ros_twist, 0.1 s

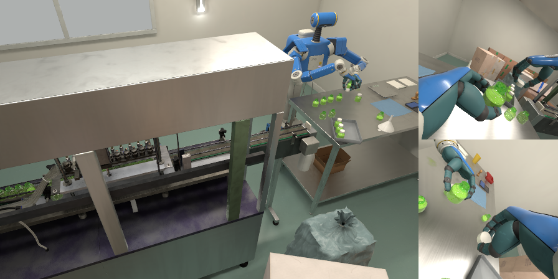R 608 -33 1128, 16 -1 -99, 39 92 5, 26, tips 15 25 124, 21 66 126, 4 66 125. L 519 89 1089, 27 -90 -34, -96 -28 -1, 42, tips 16 -16 124, 22 -73 125, 5 -73 125. Base. Camera 2153 -1719 2236, -73 25 -63, 32 95 0

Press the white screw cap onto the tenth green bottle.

right_twist: {linear: {x: -0.154, y: 0.023, z: 0.110}, angular: {x: -0.08, y: -0.27, z: 0.65}}
right_gripper: {position: 0.011}
right_thumb: {thumb_x: 0.000, thumb_y: 0.000, thumb_z: 0.000}
right_index: {index_x: 0.000, index_y: 0.000, index_z: 0.000}
right_middle: {middle_x: 0.000, middle_y: 0.000, middle_z: 0.000}
left_twist: {linear: {x: 0.005, y: -0.174, z: -0.008}, angular: {x: 0.03, y: -0.01, z: -0.31}}
left_gripper: {position: 0.027}
left_thumb: {thumb_x: 0.000, thumb_y: 0.000, thumb_z: 0.000}
left_index: {index_x: 0.000, index_y: 0.000, index_z: 0.000}
left_middle: {middle_x: 0.000, middle_y: 0.000, middle_z: 0.000}
cmd_vel: {linear: {x: 0.000, y: 0.000}, angular: {z: 0.00}}
